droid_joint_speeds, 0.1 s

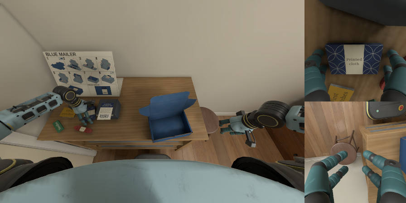R joints 13 119 -50 140 79 -43 -44, 276 -381 911, 9 0 -100, 11 99 0, 30, tips 18 -23 131, 19 23 131, -19 23 131, -19 -23 131. L joints 35 74 -60 95 73 -68 36, 410 421 811, 0 0 -100, -96 -27 0, 112, tips 19 70 128, 19 -71 129, -19 -71 128, -19 70 129. Torso joints 741. Base. Head 0 58. Camera 121 0 1426, 53 0 -85, 0 -100 0

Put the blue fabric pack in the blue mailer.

[0.00, 0.00, 0.01, 0.00, 0.00, -0.01, 0.00, 0.73, 0.000, 0.000, 0.000, 0.000, 0.000, 0.000, 0.000, 0.000, 0.000, 0.000, 0.000, 0.000, -0.01, -0.01, 0.00, -0.01, -0.01, 0.01, 0.00, 0.00, 0.000, -0.040, 0.030, 0.000, 0.055, 0.032, 0.000, 0.045, 0.032, 0.000, -0.068, 0.034, -0.001, 0.000, 0.000, 0.00, 0.00, 0.00]
